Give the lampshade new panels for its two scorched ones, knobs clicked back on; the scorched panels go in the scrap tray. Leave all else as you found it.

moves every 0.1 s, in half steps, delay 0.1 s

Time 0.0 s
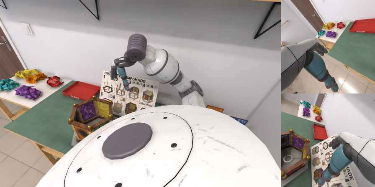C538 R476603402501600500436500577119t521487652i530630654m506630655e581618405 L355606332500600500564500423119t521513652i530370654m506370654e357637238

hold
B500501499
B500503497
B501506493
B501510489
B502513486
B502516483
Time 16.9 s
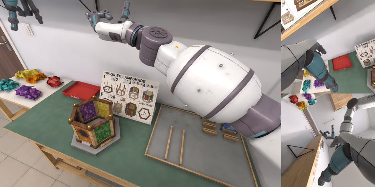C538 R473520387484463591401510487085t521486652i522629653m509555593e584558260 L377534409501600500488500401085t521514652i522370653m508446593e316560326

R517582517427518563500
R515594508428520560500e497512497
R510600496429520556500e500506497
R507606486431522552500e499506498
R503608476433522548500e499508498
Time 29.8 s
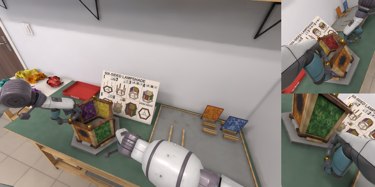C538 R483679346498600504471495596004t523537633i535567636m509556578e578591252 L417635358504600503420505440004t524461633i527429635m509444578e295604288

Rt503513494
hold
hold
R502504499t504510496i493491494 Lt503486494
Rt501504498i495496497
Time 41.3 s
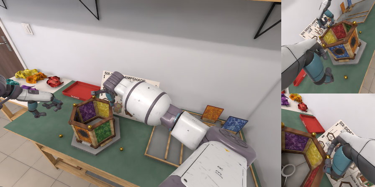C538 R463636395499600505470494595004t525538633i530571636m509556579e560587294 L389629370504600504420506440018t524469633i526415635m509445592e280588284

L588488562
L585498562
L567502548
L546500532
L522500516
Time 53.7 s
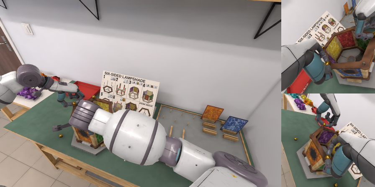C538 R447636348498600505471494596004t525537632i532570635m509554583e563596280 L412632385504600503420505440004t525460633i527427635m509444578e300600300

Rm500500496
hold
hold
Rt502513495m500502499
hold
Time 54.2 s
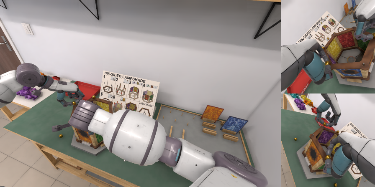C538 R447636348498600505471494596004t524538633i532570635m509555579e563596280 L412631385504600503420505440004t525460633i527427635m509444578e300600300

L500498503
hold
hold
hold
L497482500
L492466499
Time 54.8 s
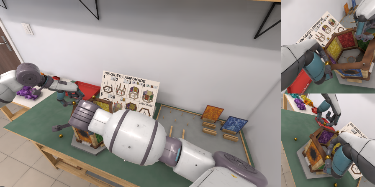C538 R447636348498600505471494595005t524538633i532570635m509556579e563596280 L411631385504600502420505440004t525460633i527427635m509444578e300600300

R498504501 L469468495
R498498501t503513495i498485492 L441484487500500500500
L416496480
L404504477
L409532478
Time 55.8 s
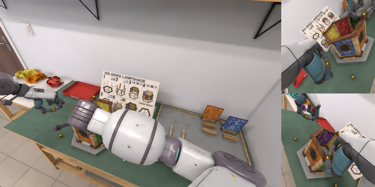C538 R446636348498600505471494595005t525537634i527569635m509556579e563596280 L384645378505600503420506440004t525460633i527427635m509444578e281592280

L506606500
L506604500
L506604498
L506598498
L504576499
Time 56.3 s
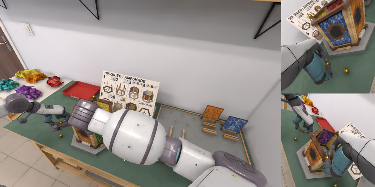C538 R447636348499600506471494595005t526537634i527569635m509556579e563596280 L385673378505600503420505440004t525460633i527427635m509444578e289603278

L502550499
L500524500
L500508500
hold
hold
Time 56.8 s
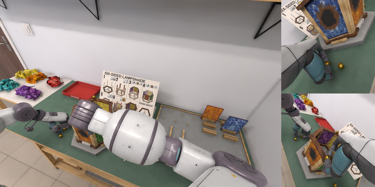C538 R447636348498600506471494595005t527537634i527569635m509556579e563595280 L386682378504600504420506440004t525460633i527427635m509444578e291606277

hold
hold
L499502498
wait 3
L500502500t500494498i501507497
L500504500t500499500i500501500
Lt500501500i500499500
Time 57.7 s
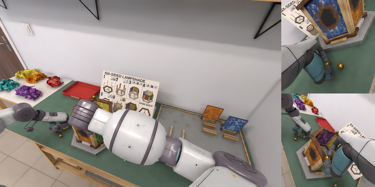C538 R447636348498600506471494595005t527537634i527569635m509556579e563595280 L386682378504600504420506440005t525461633i527427635m509444578e291606277

L500504500
Lt500501500i500499500
Rt501514493 L500504500t500501500
Lt500505500i499495500m500500501
L500498500t500509500i498488499m500501506
L498480501t500510501i498486499m500500507
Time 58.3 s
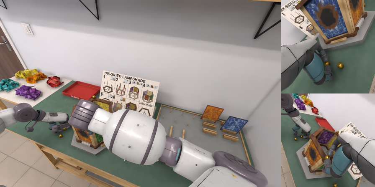C538 R447636348498600506471494595005t527537634i527569635m509556579e563596280 L386683378504600504420506440011t525465633i526423635m509444579e291606277

L498454501t499507501i499491500m500500507
L496422501t499500500i500499500m500500507
L496402501t499497500m500501506
L494392502t500496500m500501505
L494390500m500501503
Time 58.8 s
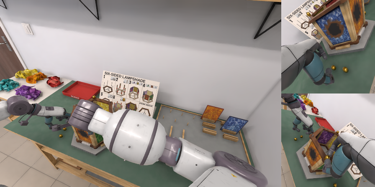C538 R447636348498600506471494595005t527537634i527569635m509556579e563596280 L385665378504600504420506440021t524471633i525414635m509445590e285598278

L494388502
L497390503
L511392509
L528400518
Rt500514493 L556424531
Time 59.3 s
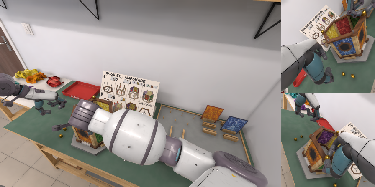C538 R447636348498600506471494595005t527537634i527569635m509556579e563596280 L385635379504600504420506440018t524469633i525414635m509446593e281589285

L578452544
L594478551
L598494553500498500500
L598502553
L597504551
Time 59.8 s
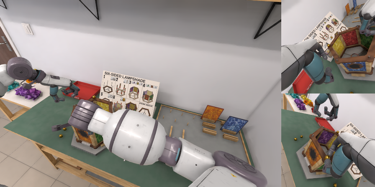C538 R447636348498600506471494595005t526537633i527569635m509556579e563596280 L408626392504600503420505440018t524469633i525414635m509446593e303598305

L598504550
L593506547
L572504538
L549504526
L522502513
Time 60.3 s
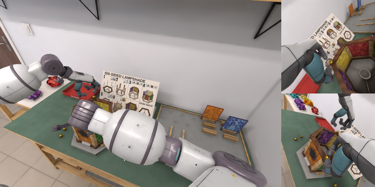C538 R447636348498600506471494595005t526537633i527569635m509556579e563596280 L431627404504600503420505440018t524469633i525414635m509446593e323602318

L505502503500500500500
hold
hold
hold
L502510499t500498500i500503501
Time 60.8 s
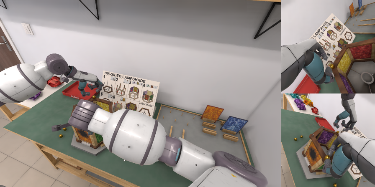C538 R447636348498600506471494595005t526537633i527569635m509556579e563596280 L433627405504600503420505440018t524469633i525414635m509446593e324602319

R500502500 L503520497502500499500t500497500i500504501
Rt499514493 L502530496t500497500i501505501
L500530497t500497500i501505500
R502502499 L500528500i501506500
L500522500t500498500i501506500
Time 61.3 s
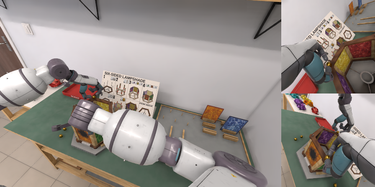C538 R447636348498600506471494595005t526537633i527569635m509556579e563596280 L433634404505600503420506440011t524465634i526421636m509446593e324605317

L500512500t500497500i501505500
Li500506500
Lt500497500i500500499
Lt500496499
L500502500t500496498i501506497m500500499
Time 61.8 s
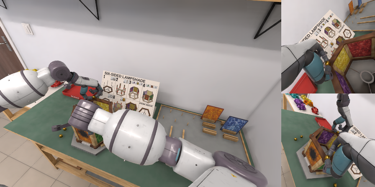C538 R447636348498600506471494596005t526537633i527569635m509556579e563596280 L433635404505600503420506440006t524462634i527425636m509446593e324605316

Lt501492496i502512495m500500496
Lt501488494i502516493
Lm500500496
L500504500t502487494m500500496
R502500499 L499508498m500500496
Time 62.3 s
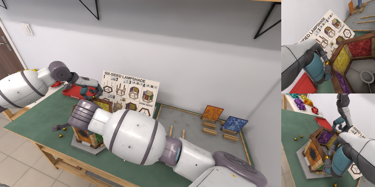C538 R447636348498600506471494596005t526537633i527569635m509556579e563596280 L433636404505600503420506440003t524460632i527428635m509446587e324605316

R500492497 Lm500500496
R500484497 Li503514494m500500496
R502478499e504488510
R500476500e505486512 Lm500500496
R499488498
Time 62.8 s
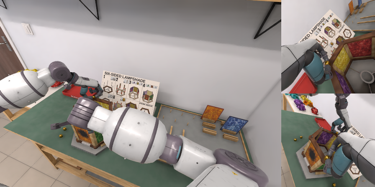C538 R447632348499600506471494595004t524538633i527569636m509556579e564594281 L433636404505600503420506440003t524460632i529428635m509446581e324605316

R498496501
Lm500498499
hold
R500496500
R502478499
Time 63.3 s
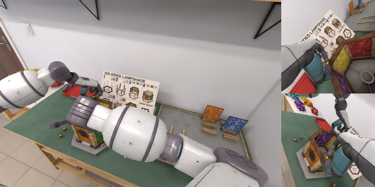C538 R447631348498600505471494595004t524538633i527569636m509556579e564594282 L433636404505600503420506440004t525460632i529428635m509444579e324605316

R507462496
R529466488 L500502500
R554480474 L500500500
R579490463498500501500 L500500500501500502500
R594498456e580434410
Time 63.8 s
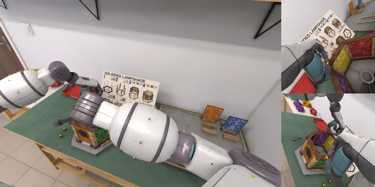C538 R458625343498600505471494596004t524538633i527569636m509556579e573586274 L433636405505600504420506440004t525460632i529428635m509444579e324605316

R594520456e575432401 L500500500e497494503
R584546462e558444402 Le497492503
R557576477
R531598489
R510610496
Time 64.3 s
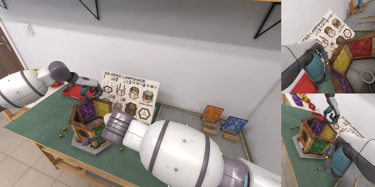C538 R476639335498600505471495595004t524538633i527569636m509556579e586576252 L433636404504600504420506440004t525460633i529428636m509444579e324605316

R500610503
R495610504e478546496
R495610504e475546498
R494608505e473548497
R494604502e472548495
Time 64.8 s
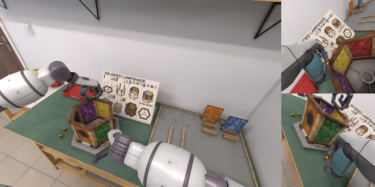C538 R476669336498600504471495595004t524538633i527569636m509556579e580589250 L433636405504600504420506440004t525460633i529428636m509444579e324605316

R494582502e476538497
R498556501
R498526501
Rt500511495i502488493m500500499
Rt500507497i502492495
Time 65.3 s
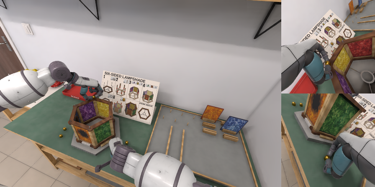C538 R475682336498600505471495595004t524538633i527569636m509556579e577594249 L433636405504600504420506440004t525460633i529428636m509444579e324605316

R500500500t499505497i501494496
R500502500t500504498i501495497
R500504500t500501499i500498499
R500504500t501500500i500500501
Rt500499500
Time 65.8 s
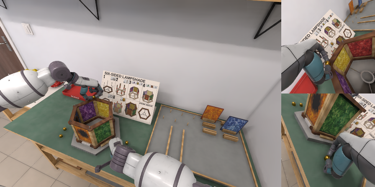C538 R475682336498600505471495595005t524538633i527570636m509556578e577594249 L433636405504600504420506440004t525460633i529428636m509444579e324604316

Rt500498500i500501500
Rt500498500
Rt500496500i499503499 Lt503487495i501514492
R498502501t500493501i499508499m500499505
R498498501t500492501i498513499m500498509
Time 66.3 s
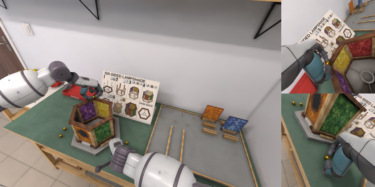C538 R475683336498600505471495595012t524533633i527574636m509556579e577595249 L433636405504600504420506440004t525461633i527428635m509444579e324605316

R500480500t500494500i498511499m500499510
R502458499t500498500i499507500m500500509
R503430497t501501500i500502500
R505410496t500503500m500500504
R505400496t500503500e526452509
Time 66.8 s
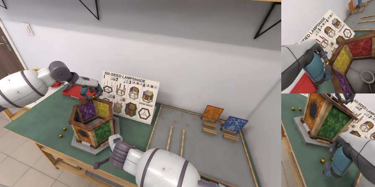C538 R476669336498600505471494595021t524529633i525585635m509554592e580589249 L433636405504600504420506440004t525461633i527428635m509444579e324604316

R505398496t500503500e525450513
R502398496
R502398496t500501500
R501398502
R499400511
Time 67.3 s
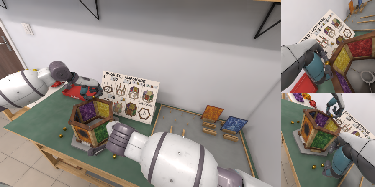C538 R476641335498600505471494595018t524531633i525585635m509554593e586577251 L433636405504600504420506440004t526461633i527428635m509444579e324605317

R496410535e500472543
R488426560
R481452582
R476478595
R476492600
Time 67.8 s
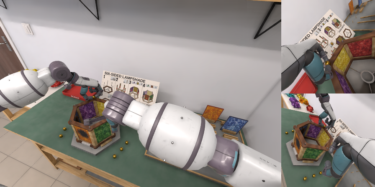C538 R473625352498600505471495595018t524531633i525585635m509554593e582576267 L433636405504600504420506440004t526461633i527428635m509444579e324605317

R476498600e458520576
R477502599502500499500e456514572
R477504596
R483512578
R488524553
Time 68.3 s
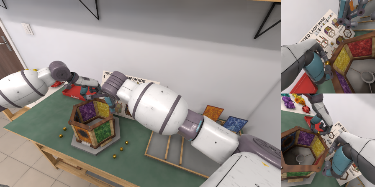C538 R466626377499600504471496595018t524531633i525585635m509554593e570581285 L433636405504600504420506440004t526461633i527428635m509444579e324604316

R494532526
R498536510
R500524500
hold
hold
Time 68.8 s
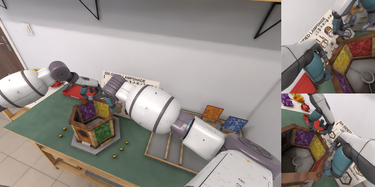C538 R466632381499600505471495595018t524531633i525585635m509554593e567584286 L433636405504600504420506440004t526461633i527428635m509444579e324604317

R500502500
R500502500
hold
R500502500
R499512498
R499520498 Lt501487495i503513493
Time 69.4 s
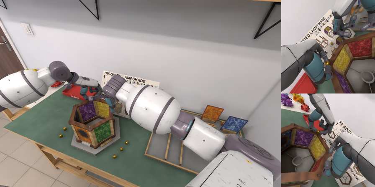C538 R466632381499600505471495595018t524531633i525585635m509554593e567585285 L433636405504600504420506440004t526461633i527428635m509444579e324604316

R497524497
R500522497
R500520497
R500514500 L500500500
R500514500 L500492500
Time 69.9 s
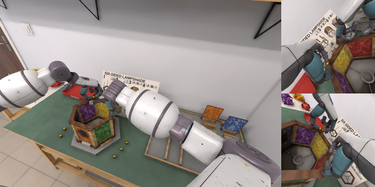C538 R465637380498600505471495595017t524532632i525585635m509554593e567587284 L433636405504600504420506440004t525461633i529428635m509444579e324604316

L500482500
L500476500
L500476500
Rt501499502 L501490502
Rt501499503
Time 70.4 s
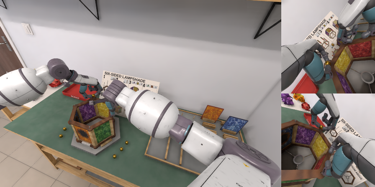C538 R465637380498600505471495595017t524532632i526585635m509554593e567587284 L433632404504600504420506440004t525460633i529428636m509444579e323603317

Rt501498503
L500498503
hold
Rt501498503
hold
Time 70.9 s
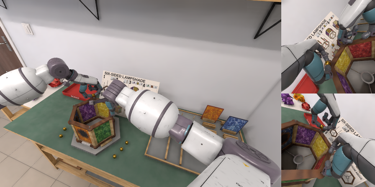C538 R465637380498600505471495595017t524532632i526585635m509554593e567587284 L433631404504600504420506440004t525460633i529428636m509444579e323603318

Rt501497503 L501498504
hold
Ri499500500
Rt500497503
Rt501497504
Rt501496504 L500490503
L498472501
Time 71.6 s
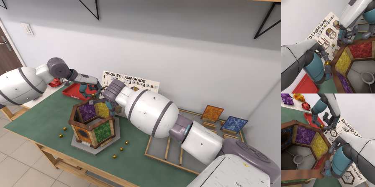C538 R465637380499600504470495595017t524532633i525585635m509554593e567586285 L433630405504600504420506440004t525460633i529428636m509444579e324603318

R501506502i500501500 L482466497
R502490499i500501500e505490503 L458478491
R500472500i500499500 L430490484
R500454500t500499500i500499500 L411494479
R496444498t499502498 L400496476
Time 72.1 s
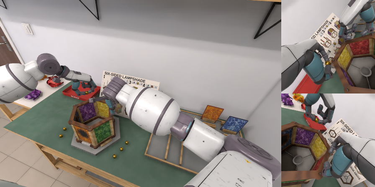C538 R465631380498600505471495595021t525528636i525585635m509554593e568584286 L419625402504600504420506440004t525460633i529428636m509444579e312599313

R497448497t499503497 L399504471497500500500
R499456498 L400508473
R501460502 L401510477
R501474502 L407526478
R500488500 L418548478
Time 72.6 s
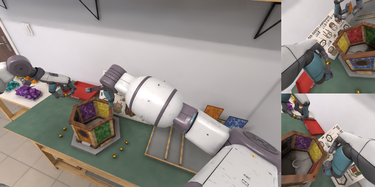C538 R465619380498600505471494595018t524531633i525585635m509554593e569580288 L393627394504600504420506440004t525460633i529428636m509444579e291593297

L439574481
L465592488
L488602495
L500606497
L506604498
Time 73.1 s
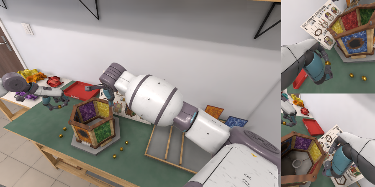C538 R465619380498600505471495595018t524531633i525585635m509554593e569580288 L384651391504600503420505440004t525460633i529428636m509444579e288597288

R500500500 L507606496t503487495i501514492
L505604496
L505600496
L506586498
L503564497
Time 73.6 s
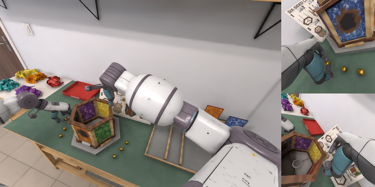C538 R465619380499600505471495595018t524531633i525585635m509554593e569579288 L385678390504600503420505440004t526461633i528428636m509444579e295607285

L502536499
hold
hold
hold
L500502500
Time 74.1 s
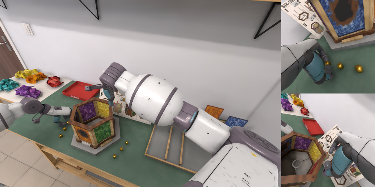C538 R465619380499600505471495595018t524531633i525585635m509554593e569579288 L386683390504600503421505440004t526461633i528428636m509444579e297608284

hold
R500502500 L500504500
L500504497
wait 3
Rt500499501i500501502
Rt501494508i500510511m499501512
Rt500479518i501526519m498511536
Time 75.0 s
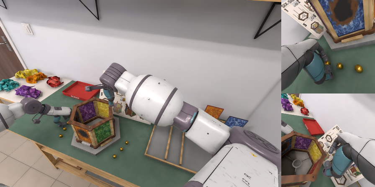C538 R465619380498600505471495595019t524531634i525586637m509554593e569580288 L386683390504600503421505440004t526461633i528428635m509444579e297608284

Rt501465518i505537516m499544556
Rt500464510i507529507m501570547
Rt498477501i507514500m502563524
Rt497490498i504506498
Rt497495499m501513500
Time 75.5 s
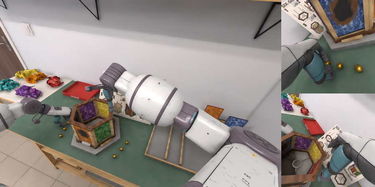C538 R465619380499600505471495595114t524490653i532625655m509623655e569580288 L386683390504600503421505440004t526461633i528428635m509444579e297608284

hold
Rm500502500
hold
R499502498t500507501i501502499m500498499 L500504500t500491497i501509496
R496502493499496498500t500511501i501498499m500494499 L500506500t500498499i500502499
R494504484499492498500t500513501i501495499m500491500 L500508500t500501500i500499500
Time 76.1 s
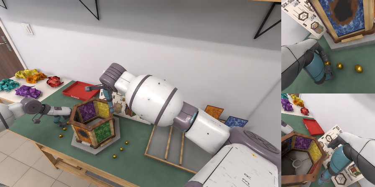C538 R465620379499600505470495595112t522492653i533623656m509628654e569580288 L386683390504600503421505440005t526461633i527428635m509444579e297608284

R489508475499488498500t500511500i500493498m500490500
R485512468497484500500t500511500i500492499m500489500e511492488 L499508498t500501500i500499500
R486510465497480500500t500511500i500491500m500489500e514488488
R487508464497480500500t500511500i500490500m500489500 Lt501504501i500496500
R484512461497480500500t500511500i500490500m500489500 Lt500508502i499489501m500501505
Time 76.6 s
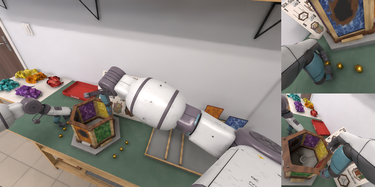C538 R461622370499600503455497589080t522510653i533609655m509611654e571578285 L386683390504600503421505440007t526463632i527426635m509444579e297608284

R484510463497480500500t500511500i500490500m500489500 L500500500t499511502i498485501m500502509
R484510463497480500500t500511500i500489500m500489500 L499482498t498512502i497486500m500502509
R484512463497480500500t500509500i500489500m500489500 L499458498t497510501i498493500m500500507
R486510465499482498500t500508500i500489500m500489500 L500426503t499501500i500501500m500500505
R487508469497486500500t500498500i500499500m500499500 L501414502t500496499i501504500m500500504
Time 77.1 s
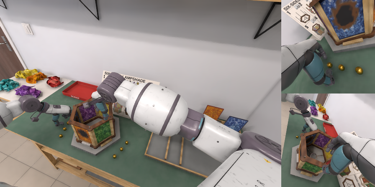C538 R457625360500600501440499580048t522525653i533592654m509593654e573578283 L386674390504600504421505440027t524476634i525411635m509446590e294605285

R490506477497490500500t500505499i500497499m500497499 L500430500t500493499
R495506485497492500500t500499500i500498500m500498500 L500458500i500502500
Rt500503500i500496500m500496500 L500482500t500497500
Rt500502501i500497501m500496501
Rt500507499i500498499m500497499 L500500500
